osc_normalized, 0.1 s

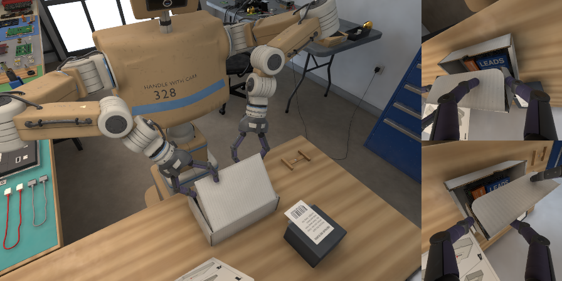R 411 -88 162, 36 49 -79, 21 79 58, 65, tips 0 -41 146, 0 41 147. L 388 82 148, 31 -33 -89, 32 92 -22, 48, tips 0 34 146, 0 -31 146. Base. Camera 774 -245 717, -64 33 -69, 48 88 -3

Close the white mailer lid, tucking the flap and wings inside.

[-0.023, -0.002, -0.037, 0.007, -0.028, 0.047, 0.02, 0.000, 0.000, 0.000, 0.000, 0.000, 0.000, -0.017, -0.003, -0.048, 0.025, -0.032, -0.005, 0.29, 0.000, 0.000, 0.000, 0.000, -0.007, 0.000, 0.000, 0.000, 0.000]
